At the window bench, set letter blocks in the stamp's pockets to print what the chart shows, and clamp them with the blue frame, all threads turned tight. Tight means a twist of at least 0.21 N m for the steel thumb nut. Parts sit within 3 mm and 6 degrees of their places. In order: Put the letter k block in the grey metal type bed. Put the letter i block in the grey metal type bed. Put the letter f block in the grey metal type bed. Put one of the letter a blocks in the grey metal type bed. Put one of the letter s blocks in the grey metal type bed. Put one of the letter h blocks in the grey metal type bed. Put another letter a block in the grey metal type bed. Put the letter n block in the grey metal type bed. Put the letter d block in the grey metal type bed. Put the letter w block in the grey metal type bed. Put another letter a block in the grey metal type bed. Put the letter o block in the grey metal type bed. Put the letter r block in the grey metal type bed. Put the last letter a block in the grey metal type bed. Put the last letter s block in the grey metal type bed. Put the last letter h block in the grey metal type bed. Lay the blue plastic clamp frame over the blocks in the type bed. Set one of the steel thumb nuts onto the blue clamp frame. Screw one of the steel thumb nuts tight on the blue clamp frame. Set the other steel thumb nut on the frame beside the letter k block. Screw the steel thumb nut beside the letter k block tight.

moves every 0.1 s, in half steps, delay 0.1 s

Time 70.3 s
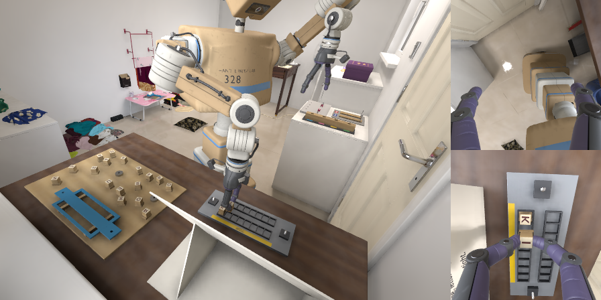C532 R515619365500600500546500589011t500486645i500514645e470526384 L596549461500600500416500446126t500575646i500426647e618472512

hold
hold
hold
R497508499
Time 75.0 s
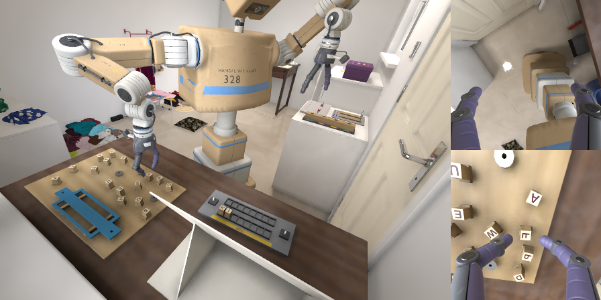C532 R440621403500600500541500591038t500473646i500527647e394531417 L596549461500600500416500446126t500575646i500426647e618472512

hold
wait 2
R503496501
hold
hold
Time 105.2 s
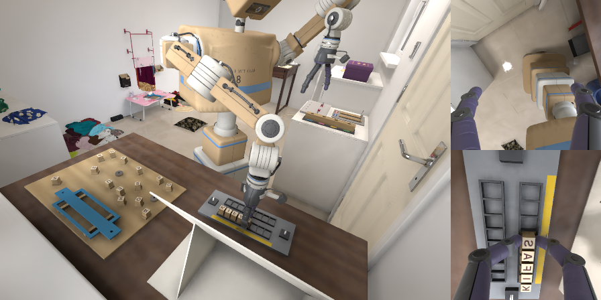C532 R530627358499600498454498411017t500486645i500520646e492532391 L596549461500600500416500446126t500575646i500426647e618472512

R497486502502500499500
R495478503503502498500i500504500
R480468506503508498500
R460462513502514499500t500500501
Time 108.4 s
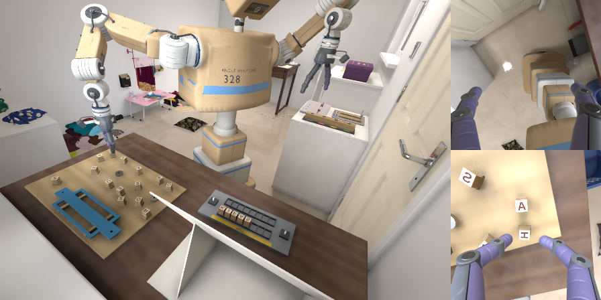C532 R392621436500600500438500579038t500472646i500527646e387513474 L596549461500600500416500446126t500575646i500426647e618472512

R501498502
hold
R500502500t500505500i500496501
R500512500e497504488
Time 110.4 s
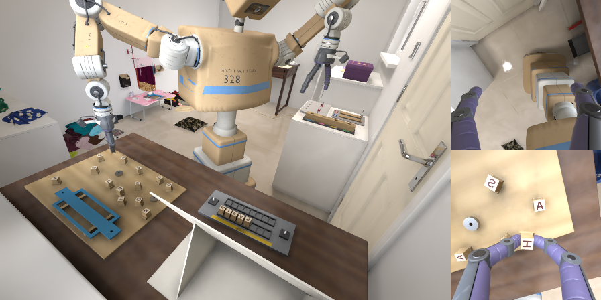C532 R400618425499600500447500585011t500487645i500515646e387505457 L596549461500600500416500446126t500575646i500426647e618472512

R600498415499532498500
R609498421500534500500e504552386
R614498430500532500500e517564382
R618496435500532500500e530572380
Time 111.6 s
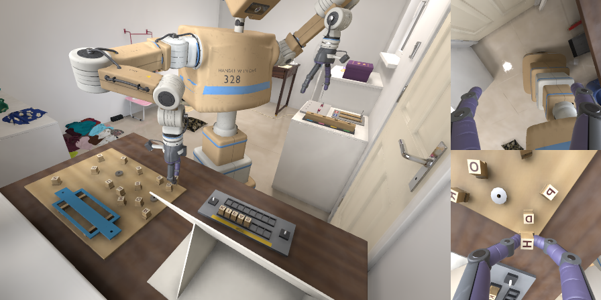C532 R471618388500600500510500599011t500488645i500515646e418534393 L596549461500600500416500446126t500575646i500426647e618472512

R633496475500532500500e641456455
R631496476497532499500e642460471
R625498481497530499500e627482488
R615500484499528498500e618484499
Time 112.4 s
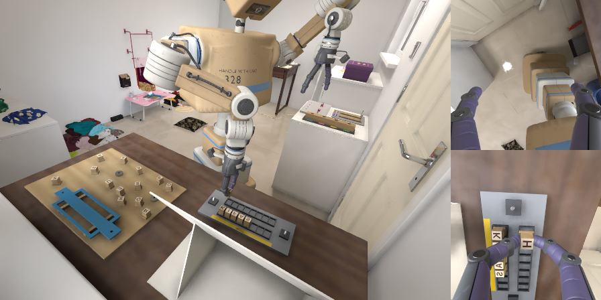C532 R515619379499600501546500589011t500488645i500515646e468525383 L596549461500600500416500446126t500575646i500426647e618472512

hold
hold
hold
hold
hold
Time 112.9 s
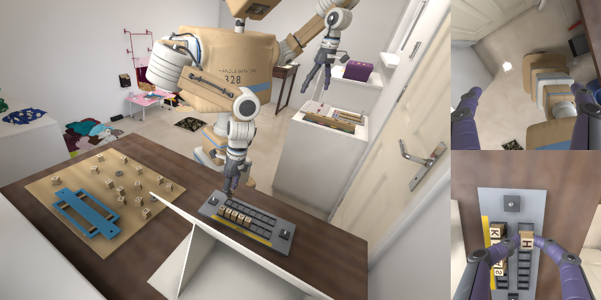C532 R516619379500600500546500589011t500487645i500515646e468526383 L596549461500600500416500446126t500575646i500426647e618472512

R500496500
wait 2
R499498503
hold
R499500503
R498508501505500497500
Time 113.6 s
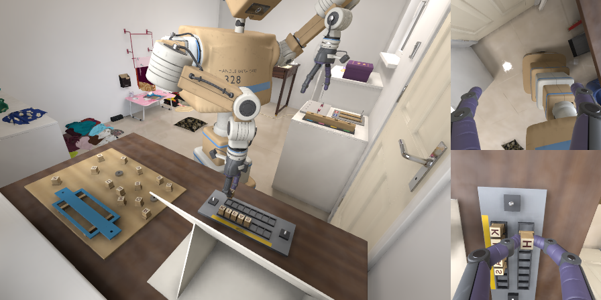C532 R516619379500600500546500589011t500487645i500515646e468526383 L596549461500600500416500446126t500575646i500426647e618472512

R494518499508498497500
R494522499506498498500
R498522501
R499516503502500499500
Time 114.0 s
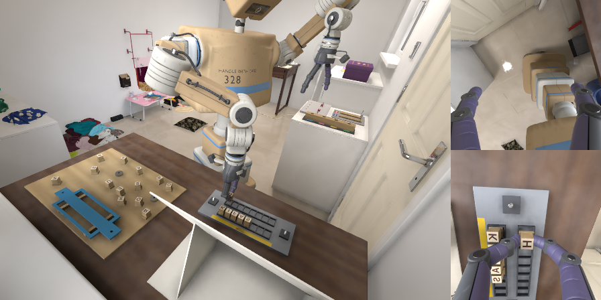C532 R515623379501600504545496589011t500487645i500515646e468528383 L596549461500600500416500446126t500575646i500426647e618472512

R499512503
R499506503
R499506503
R499504503
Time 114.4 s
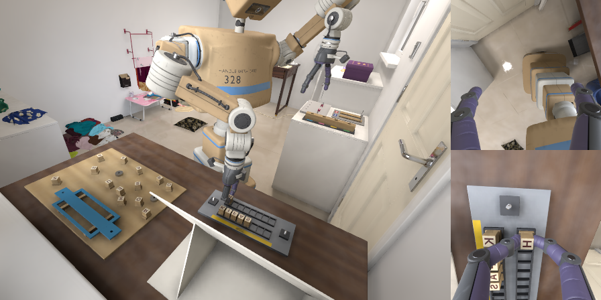C532 R515626379501600505545495589011t500487645i500515646e468530383 L596549461500600500416500446126t500575646i500426647e618472512

R499504503
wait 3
Rt500515493i500475488
Rt500499500i500499500
Rt500498500i500502500
Rt500497500i500504500
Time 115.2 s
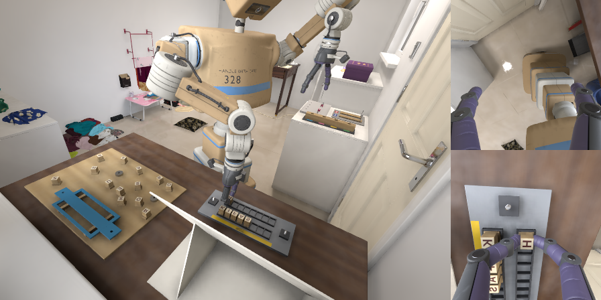C532 R515627379501600505545495589014t500485645i500516647e468531383 L596549461500600500416500446126t500575646i500426647e618472512

R498498501t500490500i500510500
R498494501498500501500t500486500i500512499
R499486503495500503500t500490501i500508500
R498476504492500503500t500496500i500503500
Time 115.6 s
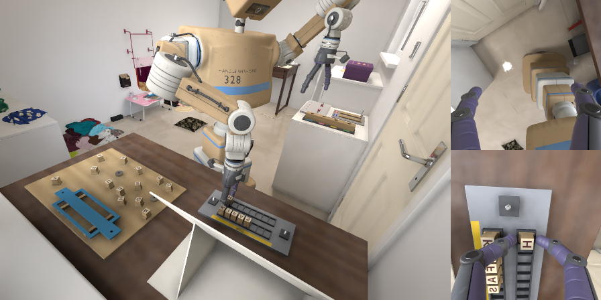C532 R515627379501600504546496589032t500476646i500524647e468531383 L596549461500600500416500446126t500575646i500426647e618472512

R485468506494502502500
R466464506
R436474512498504501500
R409486519500506500500
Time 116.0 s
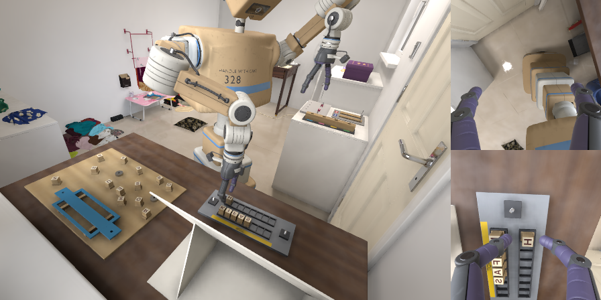C532 R512622380500600500546500589039t500472646i500528647e465527383 L596549461500600500416500446126t500575646i500426647e618472512

R384496526501508502500e393494503
R372498529501508502500e384494511
R369498531500508500500
R367498535500508500500
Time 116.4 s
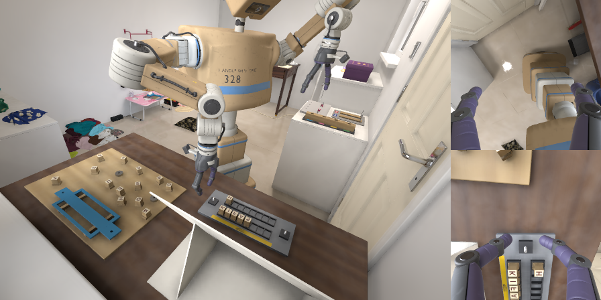C532 R487620385500600500551500586039t500472646i500527647e436526385 L596549461500600500416500446126t500575646i500426647e618472512

R372498536501508502500
R370498540501508502500
R369498543501508502500
R371498544501508502500
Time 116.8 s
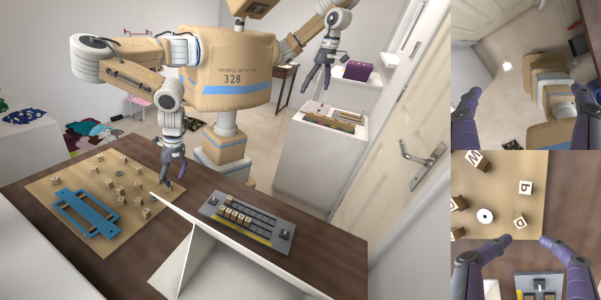C532 R464620391500600500555500583039t500472646i500527647e416527394 L596549461500600500416500446126t500575646i500426647e618472512

R375498547501508502500
R374498549500510500500
R378498552500508500500e423496642 Le498502497
R377498554501508502500e444468638
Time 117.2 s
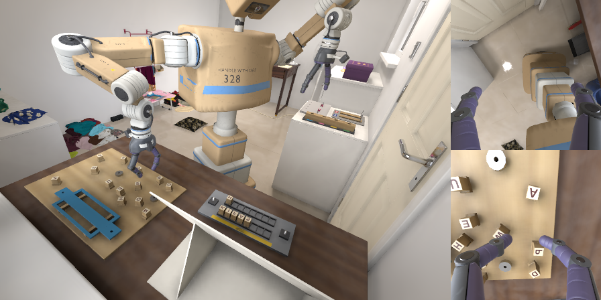C532 R437620401500600500560500580039t500472646i500527647e392531420 L596549461500600500416500446126t500575646i500426647e618472512

R371496556499508503500e461460638
R373496555498510501500
R378496559498508501500
R384496560498508501500
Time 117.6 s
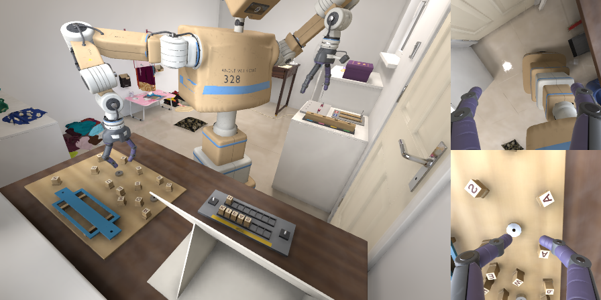C532 R411620412500600500565500576039t500472646i500527647e384525449 L596549461500600500416500446126t500575646i500426647e618472512

R394500558500508500500e507486585
R412502548500506500500e508494558
R437504536499504503500e506498537
R461504524499502503500e504500519
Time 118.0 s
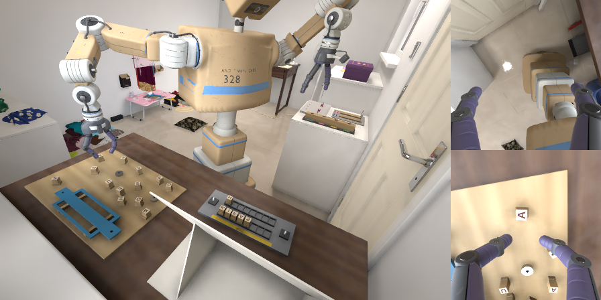C532 R389621424501600500569499572039t500472646i500527647e385521468 L596549461500600500416500446126t500575646i500426647e618472512

R482502512
hold
R501496502
hold
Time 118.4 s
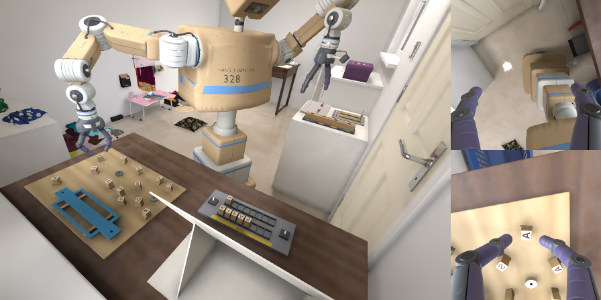C532 R384622427500600500570500572039t500472646i500527647e385521471 L596549461500600500416500446126t500575646i500426647e618472512

R501498502
R502508503
R502516503
R502522503
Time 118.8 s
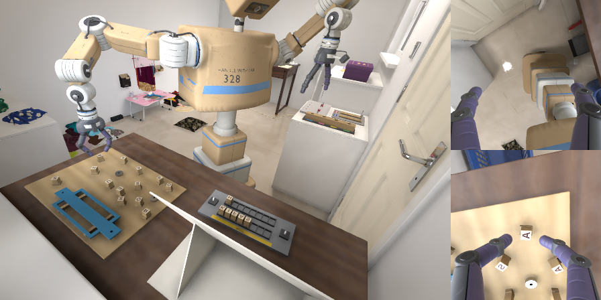C532 R384623427500600500570500572039t500472646i500527647e385522470 L596549461500600500416500446126t500575646i500426647e618472512

R501522502
R499516503
R501508502
R501502502
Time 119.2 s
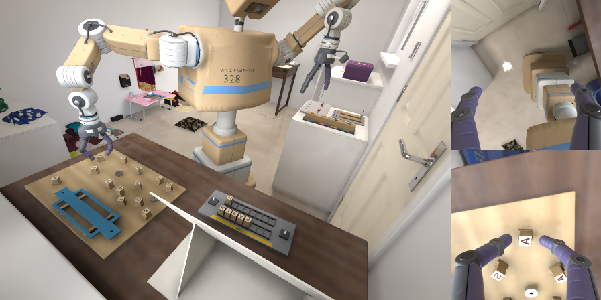C532 R384627427500600500570500572039t500472646i500527647e385524469 L596549461500600500416500446126t500575646i500426647e618472512

hold
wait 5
R502496503
hold
hold
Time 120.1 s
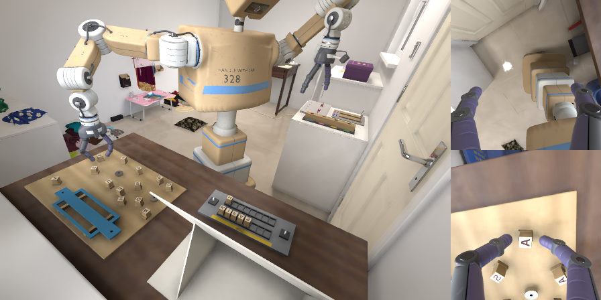C532 R384628427500600500570500572039t500472646i500527647e385524469 L596549461500600500416500446126t500575646i500426647e618472512

hold
Rt500504500i500495500
hold
Rt500504501i500495500
Rt500504501i500495500
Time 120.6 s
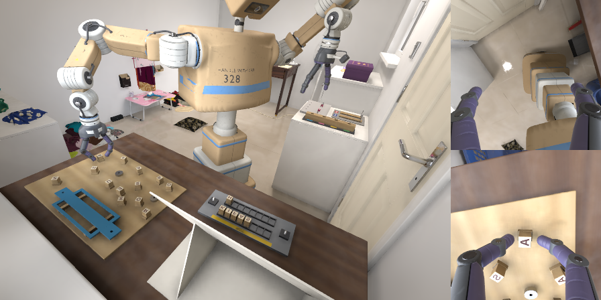C532 R385628427500600500570500572031t500475646i500524647e385524469 L596549461500600500416500446126t500575646i500426647e618472512

Rt500504500i500495500
Rt500506500i500495500
Rt500506500i500495500
Rt500505500i500495500
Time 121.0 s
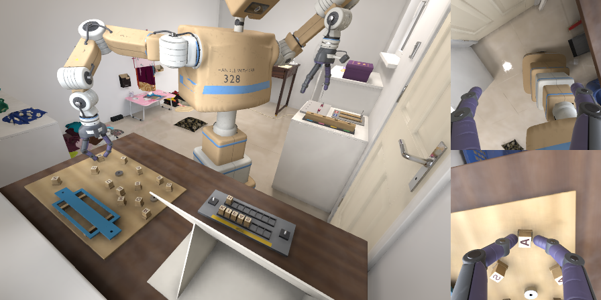C532 R385628427500600500570500572018t500482646i500517647e385524469 L596549461500600500416500446126t500575646i500426647e618472512

Rt500506500i500495500
Rt500506498i500492497
Rt500517492i500475488
Rt500527484i500461475
Rt500529482i500458471
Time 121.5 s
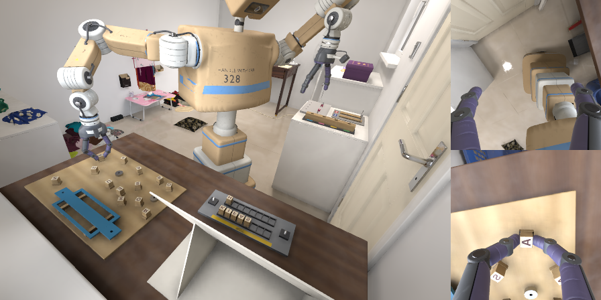C532 R385628427500600500570500572012t500486646i500515646e385524469 L596549461500600500416500446126t500575646i500426647e618472512

R500498500t500529483i500457471
hold
hold
hold
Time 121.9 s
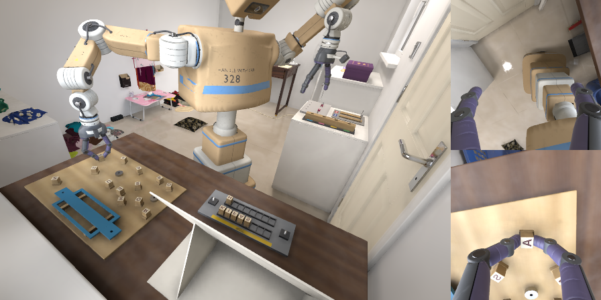C532 R384628426500600500570500572011t500487645i500515646e385524469 L596549461500600500416500446126t500575646i500426647e618472512

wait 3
R499490503
R499478503
R506462498
R517450493e503478501
R539454483500498500500e500484490
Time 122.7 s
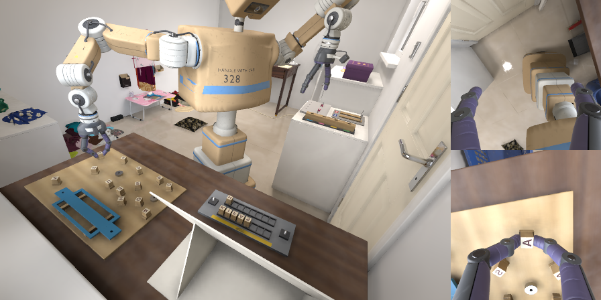C532 R385623426500600500570500572011t500487645i500515646e385521470 L596549461500600500416500446126t500575646i500426647e618472512

R565472468500496500500e495496467
R591488453500494500500e491508434
R613494442500492500500e491514405
R624496440500492500500e498520380
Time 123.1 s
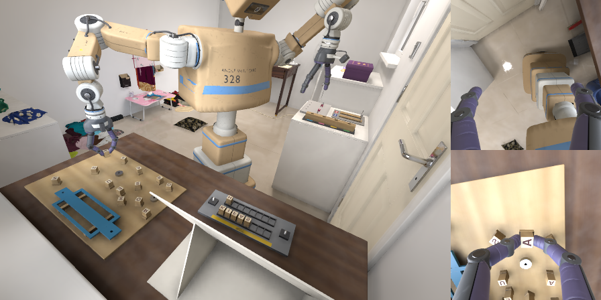C532 R400618418499600500567501574011t500487645i500515646e384521458 L596549461500600500416500446126t500575646i500426647e618472512

R629496441499492498500e514512360
R630498443501492497500e530514349
R632498449501492497500
R635496449500492500500
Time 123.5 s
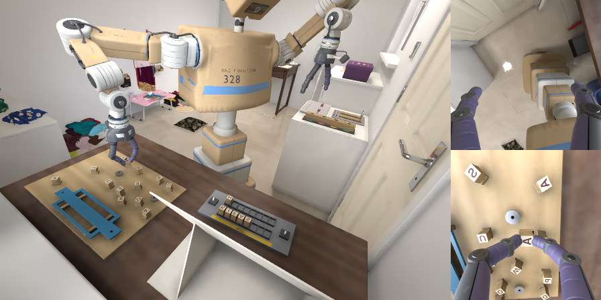C532 R423618407499600500563500577011t500487645i500515646e386523436 L596549461500600500416500446126t500575646i500426647e618472512

R633496450500492500500
R633498453499492498500
R635498457501492497500e615522385
R637496460499492498500e626500397
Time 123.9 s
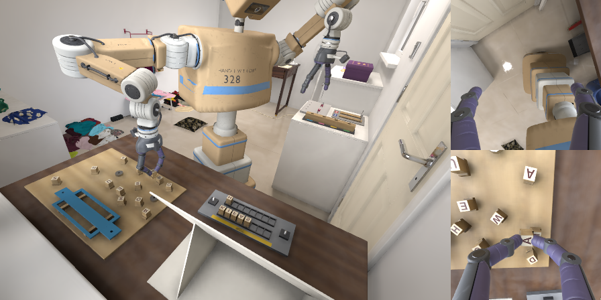C532 R454618394500600500558500581011t500487645i500515646e409532400 L596549461500600500416500446126t500575646i500426647e618472512

R634494459499492498500e639478413
R635496464500492500500e641464430
R633496465500492500500e640470450
R634496467497492499500e642480466
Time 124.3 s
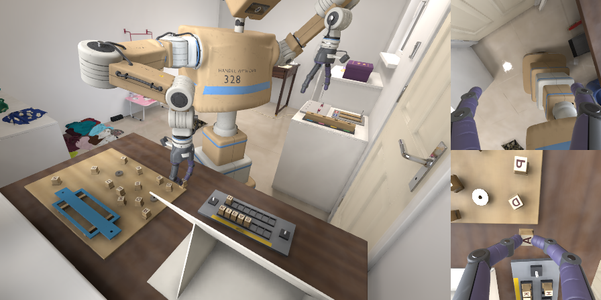C532 R482618386500600501554499584011t500487645i500515646e437527385 L596549461500600500416500446126t500575646i500426647e618472512

R637496470497492499500e639490483
R633498475499492498500e635490495
R621500478499492498500e624492505
R592500483498494497500
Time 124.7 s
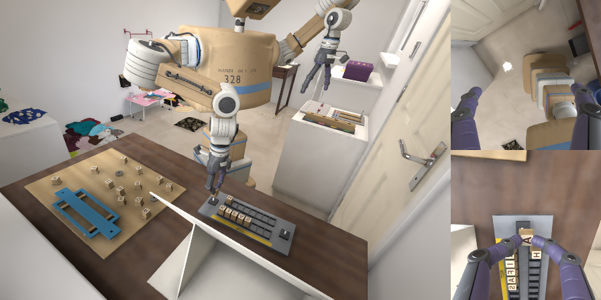C532 R509618379499600501549500587011t500487645i500515646e465524383 L596549461500600500416500446126t500575646i500426647e618472512

R564504491498496497500
R532506497499498498500t500527485i500457470
R512502499
hold
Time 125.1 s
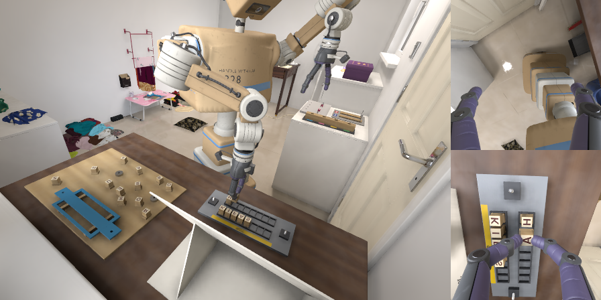C532 R521619377500600500547500588011t500487645i500515646e474525384 L596549461500600500416500446126t500575646i500426647e618472512

hold
hold
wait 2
R497498502
hold
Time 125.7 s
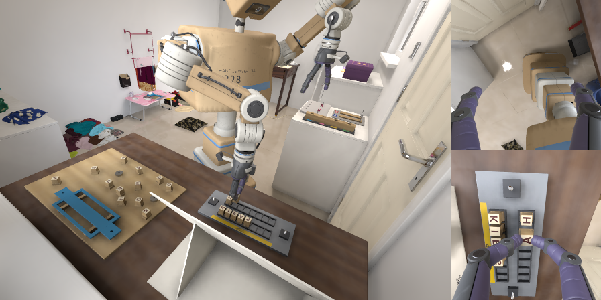C532 R521619376500600500547500588011t500487645i500515646e474525384 L596549461500600500416500446126t500575646i500426647e618472512

hold
hold
R498508501507498503500
R499518498512498504500
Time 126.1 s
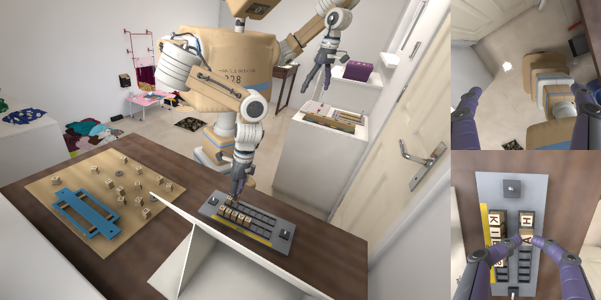C532 R521619376500600500546500589011t500487645i500515646e473525384 L596549461500600500416500446126t500575646i500426647e618472512

R499516498511500502500
R498510501
R499506503
R499508503
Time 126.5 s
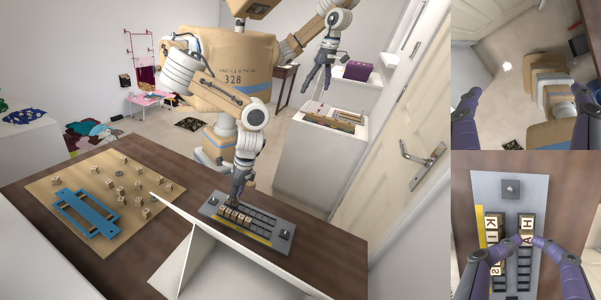C532 R521623376499600507546495588011t500487645i500515646e476528385 L596549461500600500416500446126t500575646i500426647e618472512

R498506501
R497506502
R499504503
R499504503
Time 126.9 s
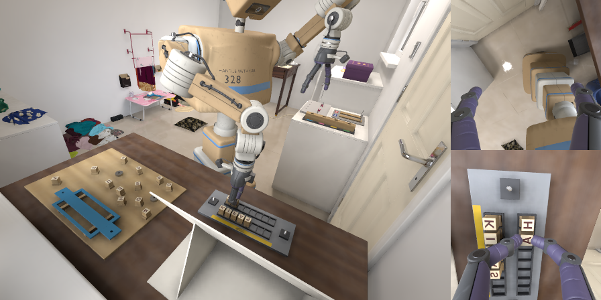C532 R521625376499600507546495588011t500487645i500515646e476529385 L596549461500600500416500446126t500575646i500426647e618472512

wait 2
R498498501
hold
Rt500521489i500465479
Rt500507497i500487495
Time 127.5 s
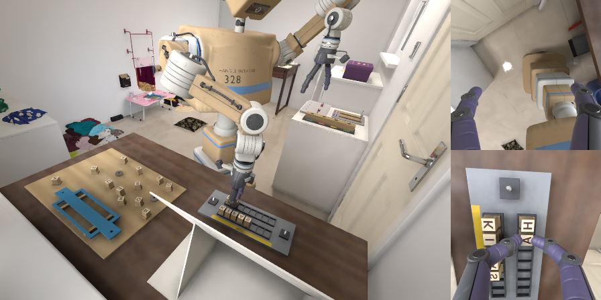C532 R521625376499600507546495588011t500487645i500515646e476529385 L596549461500600500416500446126t500575646i500426647e618472512

R498498501500498500500t500499500i500501500
Rt500497500i500503500
R499498503500500500500t500495500i500504500
Rt500487500i500511499
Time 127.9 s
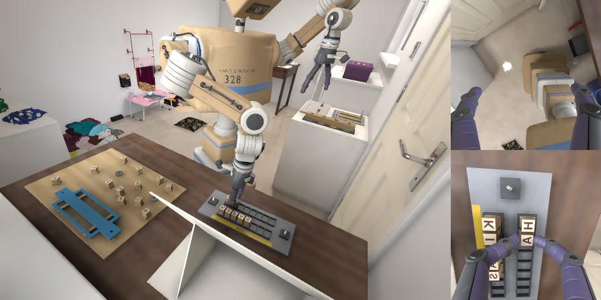C532 R521626376498600507546495589018t500483645i500518646e476529385 L596549461500600500416500446126t500575646i500426647e618472512

R498494504i500510500
R497486502495500503500i500506500
R492480503491502504500t500498501
R477474506491504504500
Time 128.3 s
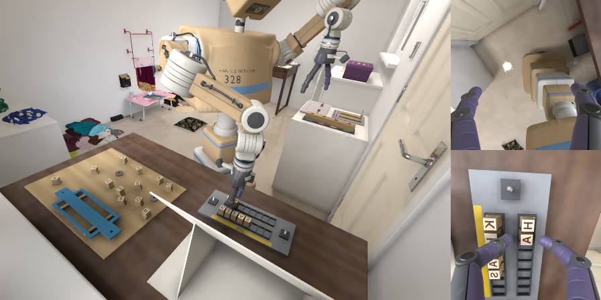C532 R520624376497600504546498589038t500472646i500527646e476528385 L596549461500600500416500446126t500575646i500426647e618472512

R454474507496508501500
R422480507500512500500
R395492509502516499500
R376498510500520500500
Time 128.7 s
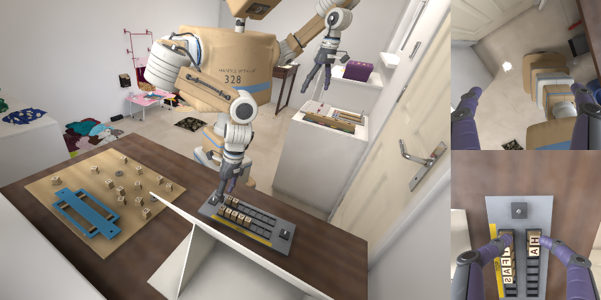C532 R509620377497600502552500585038t500472646i500527646e467526383 L596549461500600500416500446126t500575646i500426647e618472512

R370498511500522500500e380494502
R365496512500522500500
R368496512500522500500
R368498512500522500500
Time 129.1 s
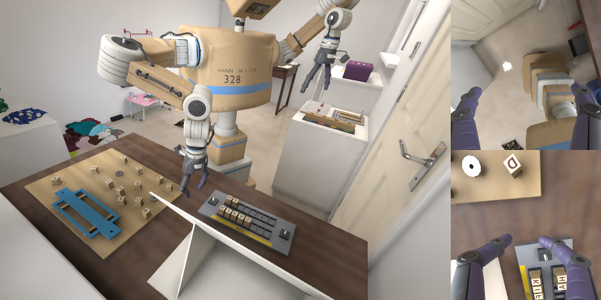C532 R482620379498600501564500577038t500472646i500527646e440525384 L596549461500600500416500446126t500575646i500426647e618472512

R367498511500522500500
R365498512501522502500
R364498513501522502500
R366496513500522500500
